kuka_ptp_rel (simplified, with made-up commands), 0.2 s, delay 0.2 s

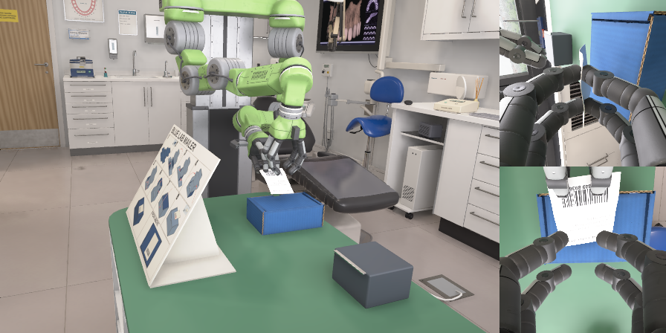R joints -16 35 54 10 59 -141 -18, 582 -39 920, -20 0 -98, 1 100 0, 25, tips 19 -21 147, 18 21 147, -18 20 147, -18 -20 147. L joints -49 -36 59 77 -31 -69 76, 508 -40 890, 89 -3 -45, -45 1 -89, 0, tips 18 4 146, 18 -7 146, -18 -4 146, -18 7 146. Torso joints 677. Base. Camera 1533 -516 1216, -89 36 -27, 36 93 3

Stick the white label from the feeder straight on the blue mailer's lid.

R: PTP_REL {A1 -0.02, A2 -0.12, A3 0.18, A4 -0.02, A5 0.03, A6 -0.04, A7 0.05}
L: PTP_REL {A1 0.93, A2 1.32, A3 -2.04, A4 -1.54, A5 -1.89, A6 3.30, A7 -0.02}
